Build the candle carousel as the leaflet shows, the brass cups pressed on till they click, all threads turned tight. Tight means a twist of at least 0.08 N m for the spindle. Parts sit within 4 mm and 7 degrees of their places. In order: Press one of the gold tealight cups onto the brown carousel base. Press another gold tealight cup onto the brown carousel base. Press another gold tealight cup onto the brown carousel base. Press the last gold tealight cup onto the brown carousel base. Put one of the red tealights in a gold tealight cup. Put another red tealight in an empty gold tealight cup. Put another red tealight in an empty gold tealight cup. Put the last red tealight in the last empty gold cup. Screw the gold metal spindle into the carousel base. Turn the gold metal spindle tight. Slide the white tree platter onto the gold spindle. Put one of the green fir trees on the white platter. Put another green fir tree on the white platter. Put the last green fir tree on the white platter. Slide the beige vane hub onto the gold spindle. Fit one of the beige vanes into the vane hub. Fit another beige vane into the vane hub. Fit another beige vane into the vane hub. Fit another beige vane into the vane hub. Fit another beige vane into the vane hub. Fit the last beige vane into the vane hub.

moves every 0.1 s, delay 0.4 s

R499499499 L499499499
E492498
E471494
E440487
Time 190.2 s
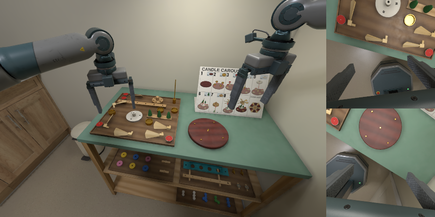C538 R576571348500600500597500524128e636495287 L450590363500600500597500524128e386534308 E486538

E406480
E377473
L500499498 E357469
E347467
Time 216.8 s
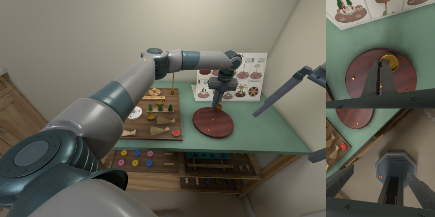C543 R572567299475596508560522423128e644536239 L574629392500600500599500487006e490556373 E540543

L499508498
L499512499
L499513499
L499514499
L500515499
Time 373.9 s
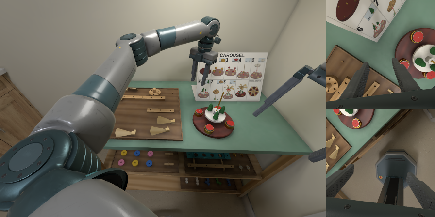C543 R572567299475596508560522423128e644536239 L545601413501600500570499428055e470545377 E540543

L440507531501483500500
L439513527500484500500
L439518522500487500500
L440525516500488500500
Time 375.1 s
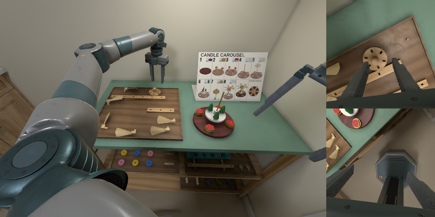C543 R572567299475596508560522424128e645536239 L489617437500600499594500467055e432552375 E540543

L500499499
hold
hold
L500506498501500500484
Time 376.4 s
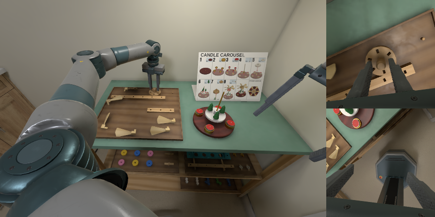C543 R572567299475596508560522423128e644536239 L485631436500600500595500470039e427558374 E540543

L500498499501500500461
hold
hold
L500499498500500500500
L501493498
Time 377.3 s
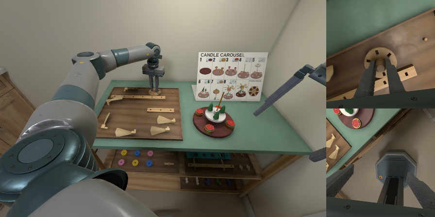C543 R572567299475596508560522423128e644536239 L485633436500600501595500470023e426559374 E540543

L518437484
L519436484500502500500
L520436484
L521438482499502500500
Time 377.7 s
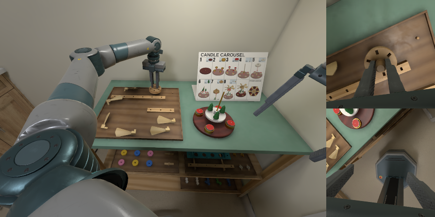C543 R572567299475596508560522423128e645536239 L487623435500600501595500470023e426556374 E540543

L525440479
L529444476499502501500
L535448472500502500500
L540455468500502500500e526473501
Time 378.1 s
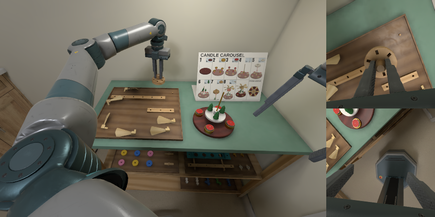C543 R572567299475596508560522423128e645536239 L493602430500600501595500468023e428548374 E540543

L544463465500502500500e528471500
L547472462500502500500e530473500
L550480460500502500500e532474499
L552487459500502500500e535479499
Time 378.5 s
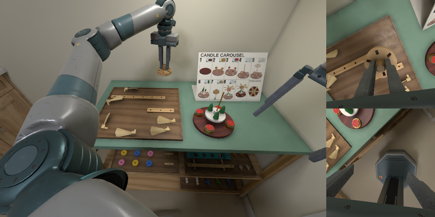C543 R572567299475596508560522423128e644536239 L503584423500600500594500466023e435541375 E540543

L553493458499502500500e537484499
L553497458499502500500
L553499458
L554500458500502499500
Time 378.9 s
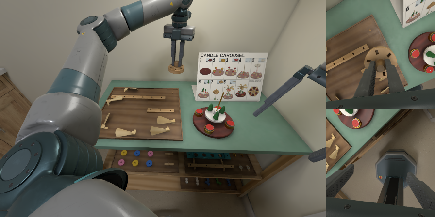C543 R572567299475596508560522423128e644536239 L517576412500600501593500464023e443532375 E540543

L553502458500502499500
L553503458500502499500
L552505458
L550507460500502500500e547498492
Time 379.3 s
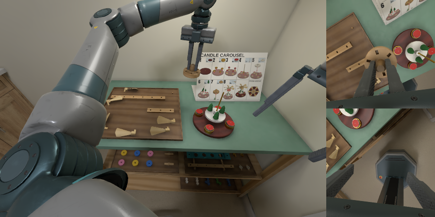C543 R572567299475596508560522423128e644536239 L536575397499600500592501462023e455527375 E540543

L546508464e543498491
L537507470
L528505477500501499500
L517503485
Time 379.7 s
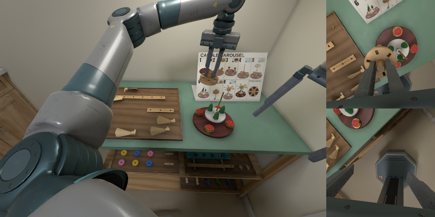C543 R572567299475596508560522423128e644536240 L554576384500600500592500460023e470526374 E540543

hold
L502500497
hold
hold
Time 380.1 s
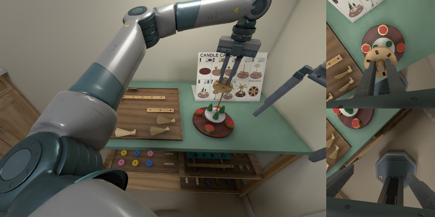C543 R572567299475596508560522424128e644536240 L567579375500600500591501458023e482525371 E540543

hold
L499505499
L500511499
L500517499
L500519499
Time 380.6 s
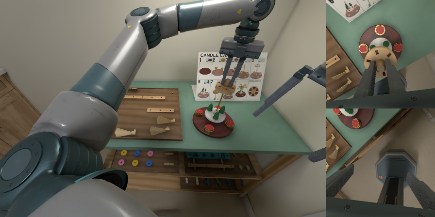C543 R572567299475596508560522424128e644536240 L568580374500600500591500458023e484526371 E540543

L499519499
L499519499
L499518499500501500500
L499516499
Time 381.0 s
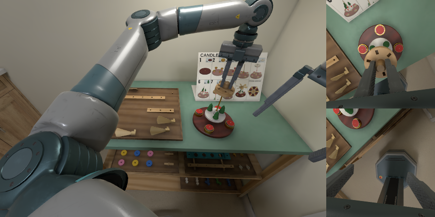C543 R572567299475596508560522424128e644536240 L568584374500600500591500458023e484527371 E540543

L499510499
hold
hold
hold
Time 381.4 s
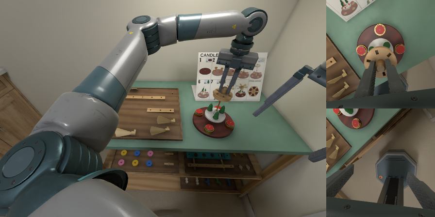C543 R572567299475596508560522423128e644536240 L568590374500600500591500458023e483531372 E540543

hold
hold
L499499499500500500513
hold
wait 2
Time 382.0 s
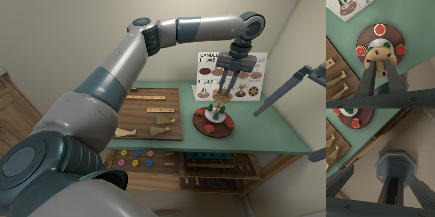C543 R572567299475596508560522424128e644536240 L568592374500600500590500457023e483533373 E540543

L500497499
L500488499
L498477498500499500500
L488467498500493500500
L475464498500486500519
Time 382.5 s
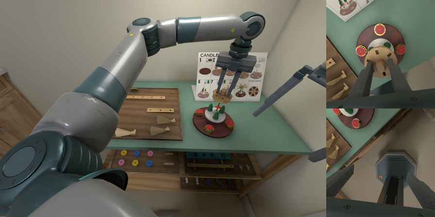C543 R572567299475596508560522424128e644536240 L568592374500600500590500457036e483533373 E540543

L458469498500479500500
L444477498500474500500e450486505
L438486498500467500500
L436492498499462500500
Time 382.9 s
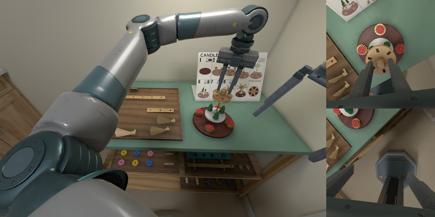C543 R572567299475596508560522423128e644536239 L567587373500600500591500459036e483530372 E540543

L434497498499458500500
L432501498499457500500
L433511497499456501500
L436521497499456501500e439512496
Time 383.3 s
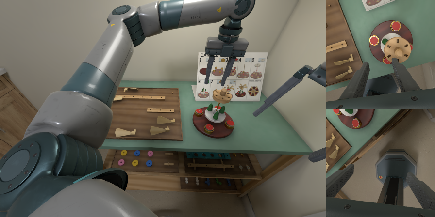C543 R572567299475596508560522424128e644536240 L554578373500600501598500481055e467524374 E540543

L445533497499456501500e446515495
L453540498500456500500
L462549497500456500500
L468555498499456501500
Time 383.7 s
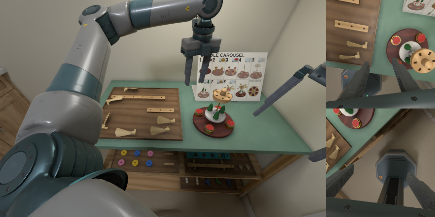C543 R572567299475596508560522424128e644536240 L533578373501600501596499528055e445525374 E540543

L473561497499457500500
L477563498499458500500
L480561498500462500500e484526498
L483555498500467500500e488521498
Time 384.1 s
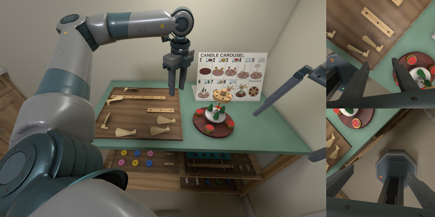C543 R572567299475596508560522424128e644536240 L513591373501600501565499576055e428531372 E540543

L487543498500474500500
L491530498500481500500
L495516498
L498507498501495500500
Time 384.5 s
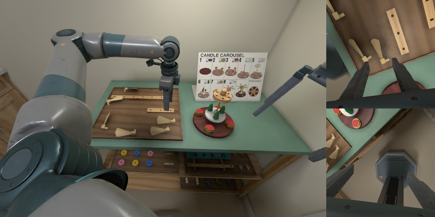C543 R572567299475596508560522423128e645536240 L505612372500600500521500598055e420541371 E540543

hold
hold
hold
hold
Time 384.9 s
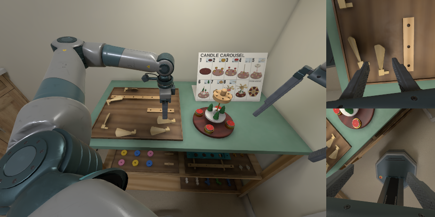C543 R572567299475596508560522423128e645536239 L501624372500600499496501600055e417546370 E540543

hold
hold
L501498499
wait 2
L496507498500501500490
L491516498
L491526497
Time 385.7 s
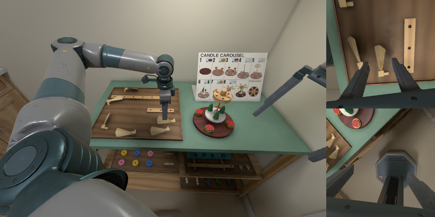C543 R572567299475596508560522423128e644536240 L501625372500600500495500600055e417546370 E540543

L494531498
L498529498500500500500
L500525499
L501515499
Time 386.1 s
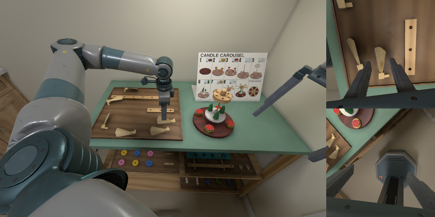C543 R572567299475596508560522423128e644536240 L500627372500600500495500600045e416547370 E540543

hold
hold
hold
L499499498500500500460
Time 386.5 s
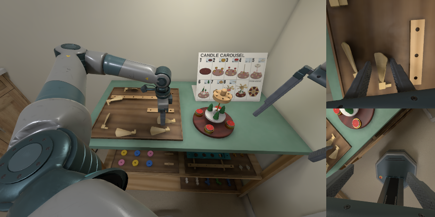C543 R572567299475596508560522423128e644536240 L499638372500600500495500600045e416551370 E540543

L500499498500500500460
L500499499500500500472
L500499499
L500497499
